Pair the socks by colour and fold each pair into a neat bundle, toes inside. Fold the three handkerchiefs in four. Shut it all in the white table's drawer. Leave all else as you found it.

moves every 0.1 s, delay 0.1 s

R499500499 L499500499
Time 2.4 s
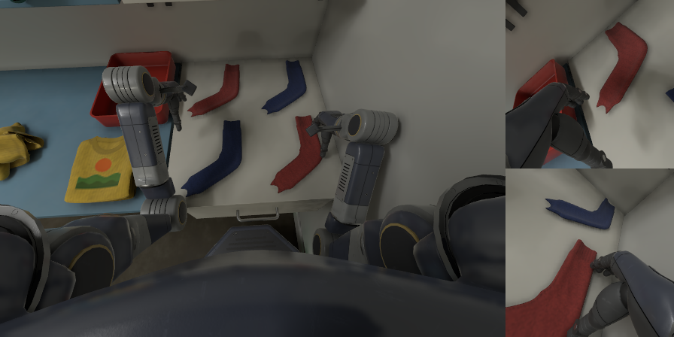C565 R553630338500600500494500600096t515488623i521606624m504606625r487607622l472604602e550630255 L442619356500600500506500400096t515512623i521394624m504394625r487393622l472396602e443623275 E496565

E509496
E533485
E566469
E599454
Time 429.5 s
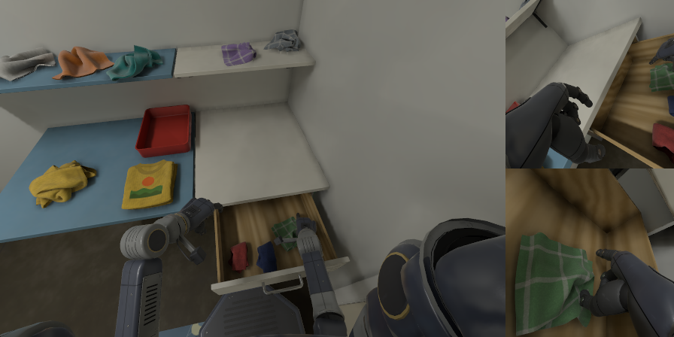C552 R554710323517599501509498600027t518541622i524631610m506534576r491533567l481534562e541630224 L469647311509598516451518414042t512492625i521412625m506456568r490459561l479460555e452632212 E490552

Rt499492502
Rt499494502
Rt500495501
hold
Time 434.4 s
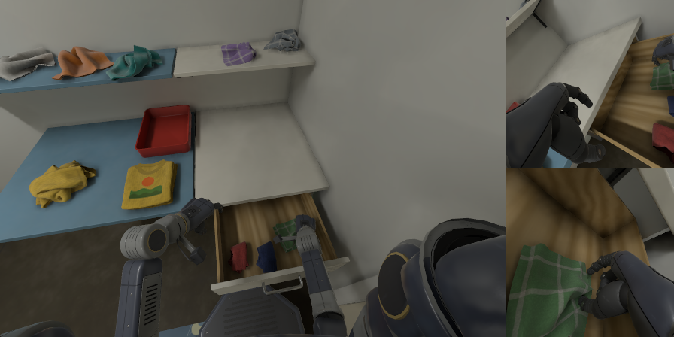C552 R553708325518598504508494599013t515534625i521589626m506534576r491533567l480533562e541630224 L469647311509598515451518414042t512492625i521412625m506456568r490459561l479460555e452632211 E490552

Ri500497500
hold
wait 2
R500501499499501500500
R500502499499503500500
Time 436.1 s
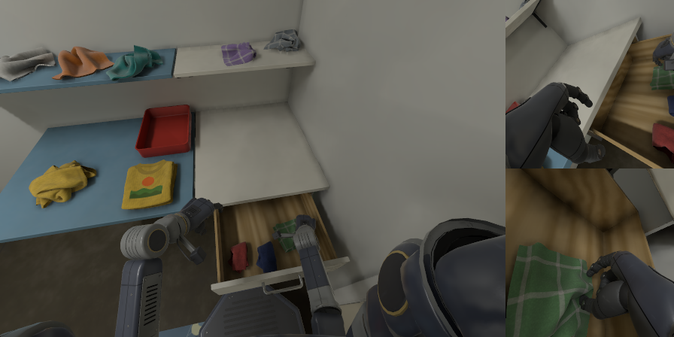C552 R554710325518598499515498599011t515535625i521585626m506534576r491533567l480533562e541631227 L469648311509598515451518414042t512492625i521412625m506456568r490459561l479460555e452632211 E490552

hold
R500505498
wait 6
Rt499484500
Rt497472500
Rt495464501
Rt497473501
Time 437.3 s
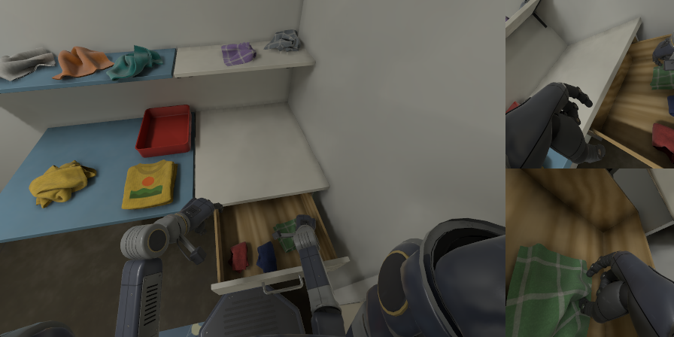C552 R554710325518598499515498599014t514531624i521585626m506534576r491533567l480533562e541631227 L469648311509598515451518414042t512492625i521412625m506456568r490459561l479460555e452632212 E490552

Rt499480499
Rt501488498
Ri500500499
hold
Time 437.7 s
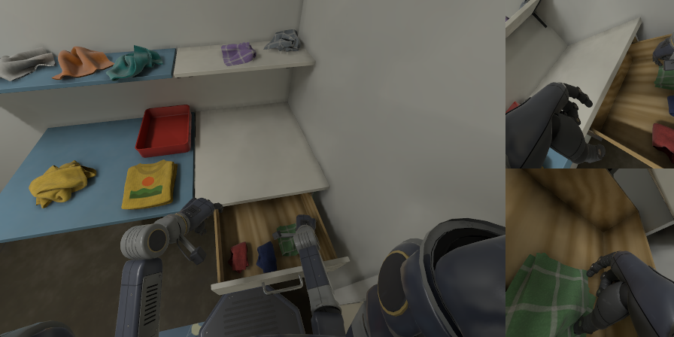C552 R554710325518598499515498599048t508497625i521585626m506534576r491533567l480533562e541631227 L469647311509598515451518414042t512492625i521412625m506456568r490459561l479460555e452632211 E490552

R499504498i501500499
hold
Ri501499500
Ri501498501
Ri501497502
Rt502507501i500498502
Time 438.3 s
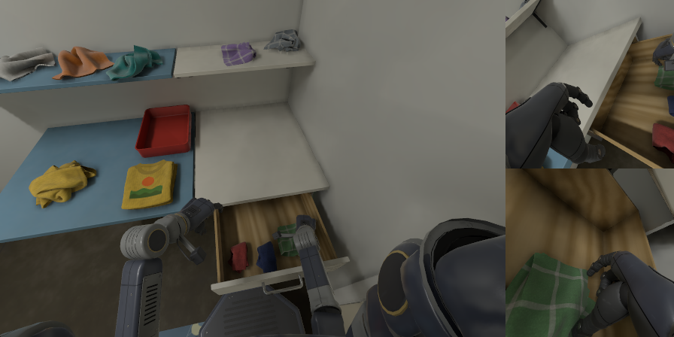C552 R554710325518598499515498599053t509492624i521586625m506534576r491533567l480533562e541631227 L469647311509598515451518414042t512492625i521412625m506456568r490459561l479460555e452632211 E490552

Rt503516501i500499500
Rt505530502i500500499
Rt506532501
Rt506528500i500500499
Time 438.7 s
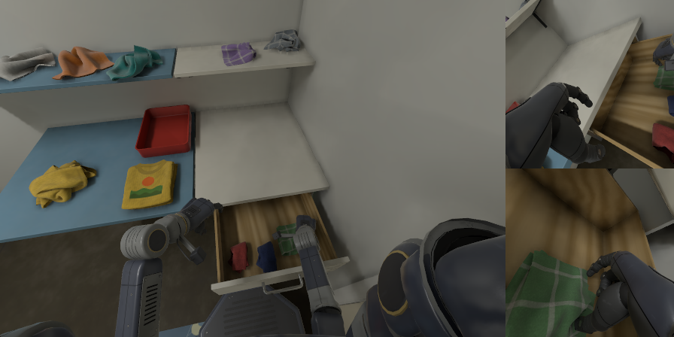C552 R554710325518598499515498599042t509503625i521586626m506534576r491533567l480533562e541631227 L469647311509598515451518414042t512492625i521412625m506456568r490459561l479460555e452632212 E490552

hold
hold
Rt505507499i500500501
hold
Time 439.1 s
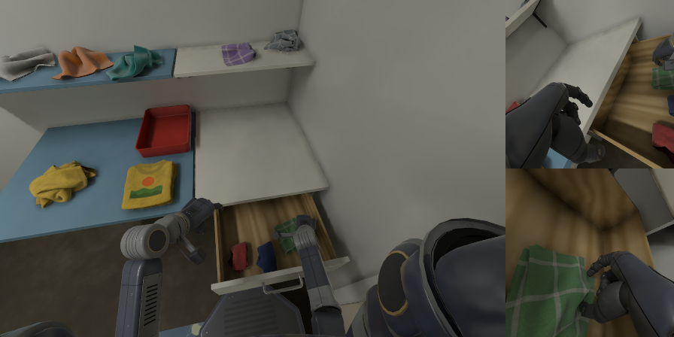C552 R554707328518598498515499599019t510526625i521586625m506534576r491533567l480533562e541629230 L468645313509598515451518414042t512492625i521412625m506456568r490459561l479460555e452630214 E490552

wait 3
R499504499
R498502499502500500500
R496502498503500500500
R495502498503499501500
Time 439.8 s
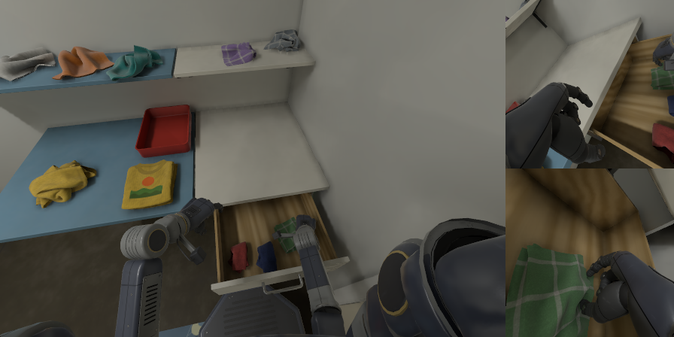C552 R554710325518598500515498599015t512530624i521585626m506534576r491533567l480533562e541631227 L469647311509598515451518414042t512492625i521412625m506456568r490459561l479460555e452632212 E490552

R494502499
R493503499501498500500
R492503498501497501500
R500500499500501500500
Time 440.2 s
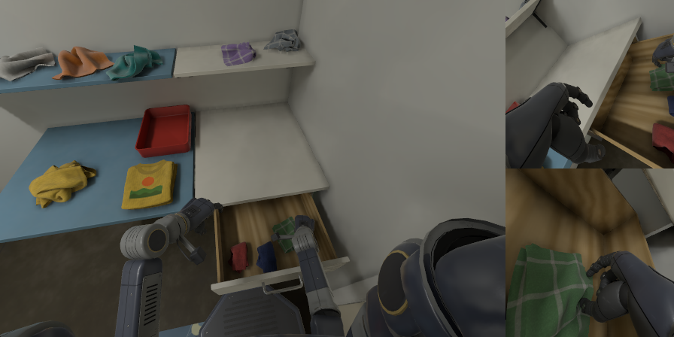C552 R552710325518598502514495599013t512532624i521585626m506534576r491533567l480533562e540631226 L469647311509598515451518414042t512492625i521412625m506456568r490459561l479460555e452632212 E490552

hold
hold
hold
hold
R499502499500499500500
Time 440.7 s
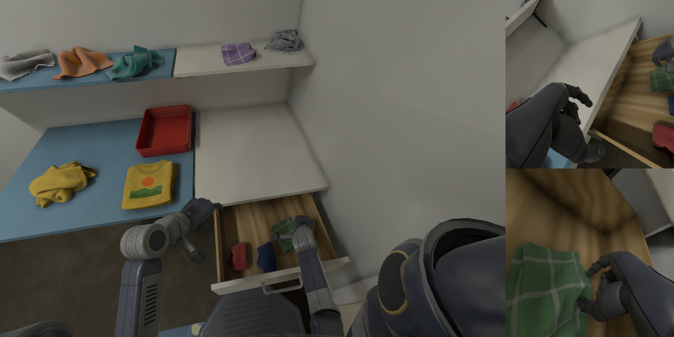C552 R553709325517598502514495599013t515532624i521585626m506534576r491533567l480533562e540630226 L469647311509598515451518414042t512492625i521412625m506456568r490459561l479460555e452632211 E490552

R499503499502498501500
R499504499503497501500
hold
hold
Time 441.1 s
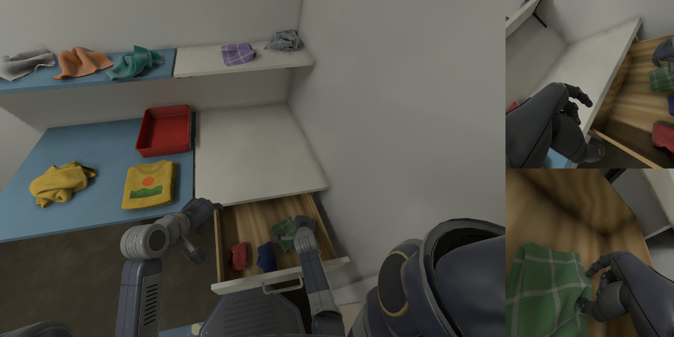C552 R553710325516599505511493599014t514531624i521585626m506534576r491533567l480533562e540630225 L469647311509598516451518414042t512492625i521412625m506456568r490459561l479460555e452632212 E490552

R499503499
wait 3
R497503499
R495503498
R493503497
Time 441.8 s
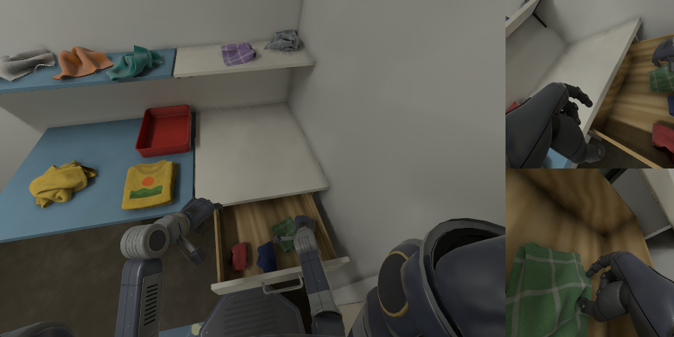C552 R552710325516599505511493599013t514532624i521585626m506534576r491533567l480533562e540630225 L469647311509598515451518414042t512492625i521412625m506456568r490459561l479460555e452632212 E490552

R492503496
R491504496
R491504496
R490504495
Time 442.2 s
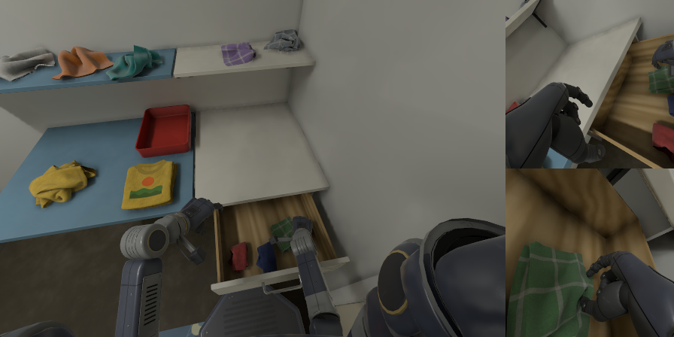C552 R550710324517598505511493599012t513533624i521585626m506534576r491533567l480533562e539630224 L469647311509598515451518414042t512492625i521412625m506456568r490459561l479460555e452632211 E490552

R490504495
R491505495
R491505495
R492504496
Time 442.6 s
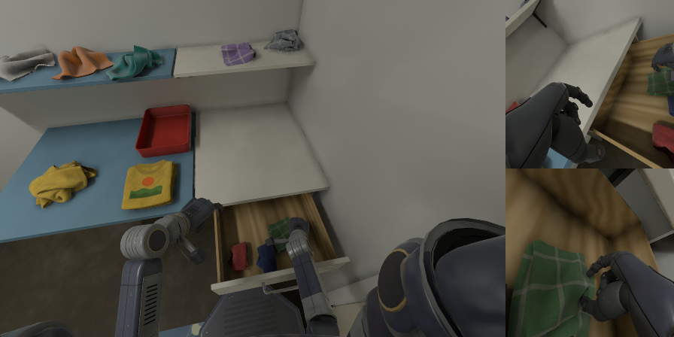C552 R546710323517598505511493599010t512535623i521585626m506534576r491533567l480533562e538629223 L469647311509598515451518414042t512492625i521412625m506456568r490459561l479460555e452632211 E490552

R493504496
hold
hold
Rt503493502m500500504r500499503l501500503
